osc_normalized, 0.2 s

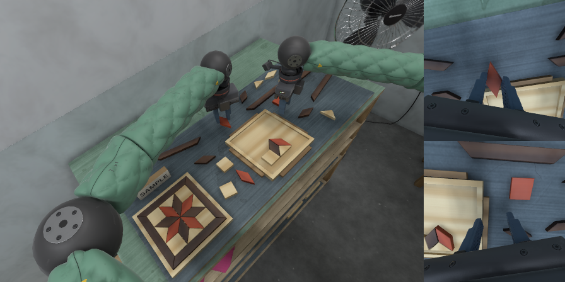R 668 -482 72, 0 0 -100, 24 -97 0, 45. L 796 -298 81, 0 0 -100, -45 -89 0, 28. Camera 381 62 668, 50 -35 -79, -70 -70 -13

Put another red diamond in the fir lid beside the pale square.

[0.151, -0.263, 0.002, 0.000, -0.003, -0.223, 0.18, -0.143, -0.014, 0.009, 0.004, 0.002, -0.224, 0.66]
